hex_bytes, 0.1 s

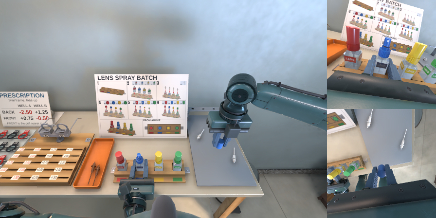R 189 399 299, 0 100 -1, 100 0 1, 22. L -88 512 288, -2 8 100, 100 1 2, 31. Base. Head 0 40. Camera 1362, 0 64 76, 100 0 0

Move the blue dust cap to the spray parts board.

801861922800800800E20800800800800800800CE6800800800800800
